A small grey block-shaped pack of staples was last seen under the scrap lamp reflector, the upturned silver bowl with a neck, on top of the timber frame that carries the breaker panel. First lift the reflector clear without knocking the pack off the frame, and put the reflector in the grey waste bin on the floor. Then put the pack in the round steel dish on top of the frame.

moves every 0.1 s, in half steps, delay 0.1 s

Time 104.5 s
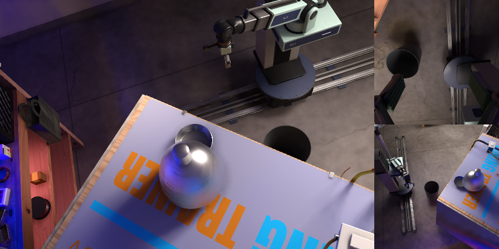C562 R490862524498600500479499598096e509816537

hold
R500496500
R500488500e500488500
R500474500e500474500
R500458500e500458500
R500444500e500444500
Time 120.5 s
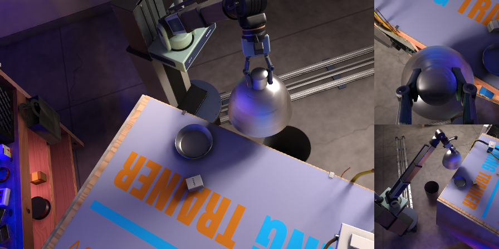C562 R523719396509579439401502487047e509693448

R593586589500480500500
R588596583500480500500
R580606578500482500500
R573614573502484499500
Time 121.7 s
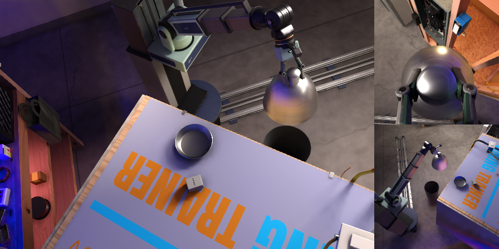C562 R554775427522579443406501465047e526746475

R524648533
R522650529503494501500
R521650528
R521650528501494502500
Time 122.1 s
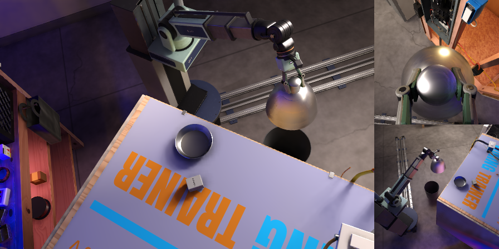C562 R558799432524579444408501462047e527767479

R520650526
R519650524500496500500
R518650522500496500500
R518650522
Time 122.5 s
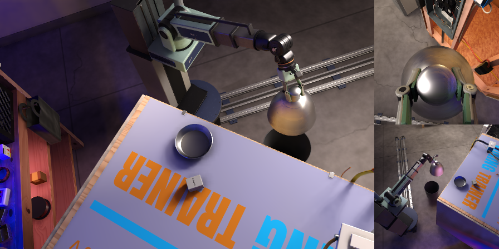C562 R562823436525579444409501460047e528788483

R519650524501496502500
R521650523503494501500
R523652522
R523652522503494501500
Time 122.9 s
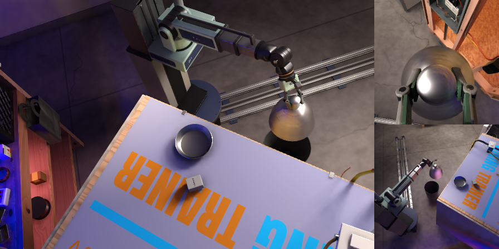C562 R565847439527579445409501457047e530808486

R523650522
R523650522504496503500
R523650522506496504500
R523650522509496504500
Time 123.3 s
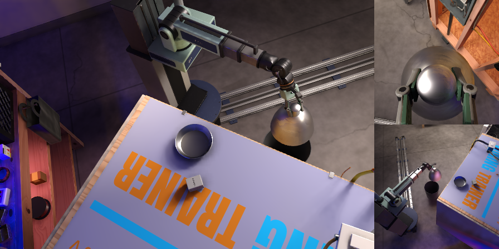C562 R569871443527580446410501455047e533828488

R524650521510494506500
R524650521510494506500
R524652521510496506500
R522652520510496506500
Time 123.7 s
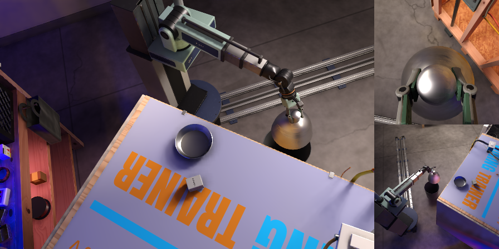C562 R573895446527583451412500453047e538847488

R522652520513496507500
R521652519513496507500
R521652519513496507500
R520652517510496506500
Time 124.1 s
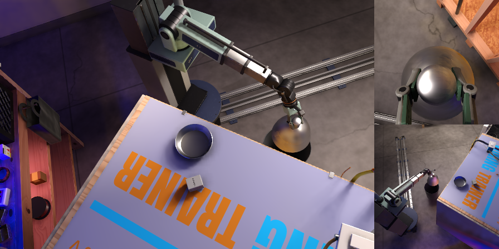C562 R576919449525586456413500451047e543866487

R519652515509496504500
R516652514507498505500
R513648511507498505500
R510640511
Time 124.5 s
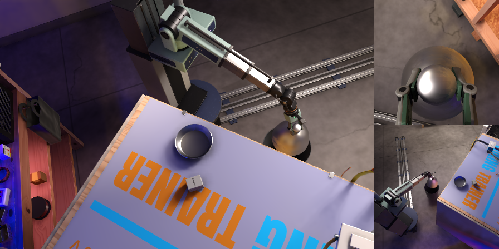C562 R579944451523589460414500450047e547886486

R507618505
R505590504
R501554502
hold
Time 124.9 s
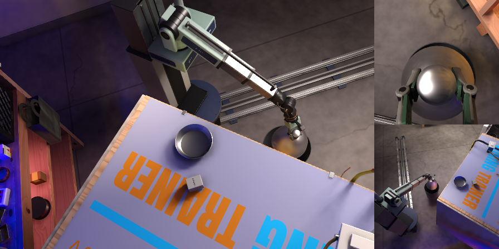C562 R581962452522590462414500449047e549900485

hold
hold
hold
R498522501
R497550499
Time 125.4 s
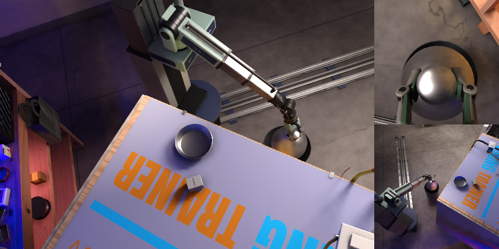C562 R580964452522590462414500449047e549902485

R496588497
R495616498
R495634498
R496644500
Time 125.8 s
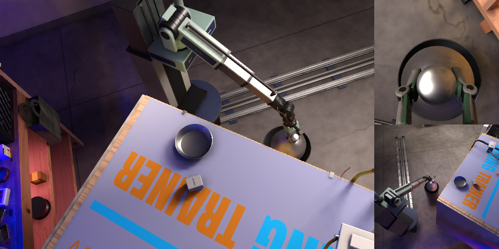C562 R580978451522590462414500449047e549916484

R496648500
R497648499
R497648499
R498650501
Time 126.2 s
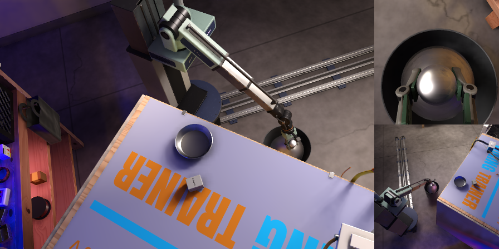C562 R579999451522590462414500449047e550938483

R499650503
R499650503
R499648503
R498646501
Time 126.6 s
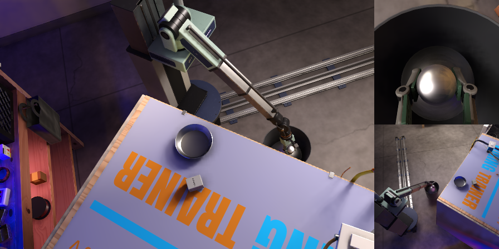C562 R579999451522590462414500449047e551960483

R500634500
R498620501
R498596501
R499576503
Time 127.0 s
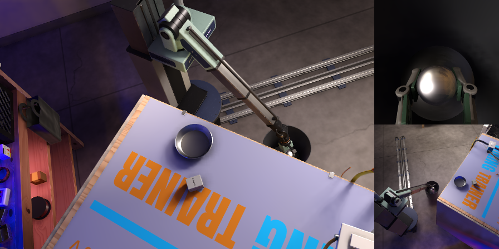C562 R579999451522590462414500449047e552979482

R500560500
R499554503503500501500
R496548509504500503500
R490542516506500504500
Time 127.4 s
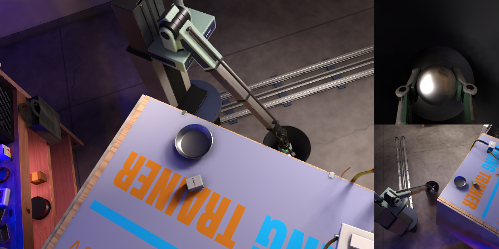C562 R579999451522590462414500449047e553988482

R486534525507500505500
R483528529507500505500
R487518523506500504500
hold
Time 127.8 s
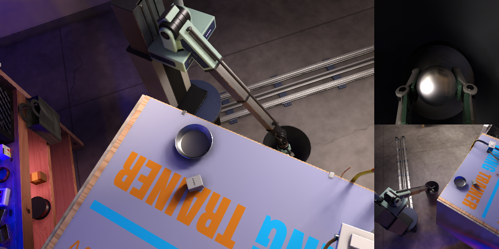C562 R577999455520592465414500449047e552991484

hold
hold
hold
R501504497500500500538
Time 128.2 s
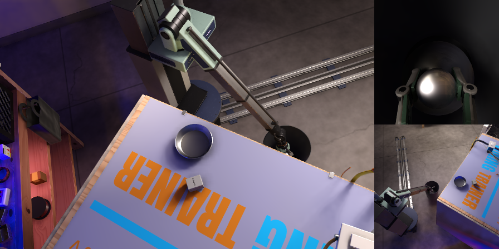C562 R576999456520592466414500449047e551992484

hold
hold
hold
hold
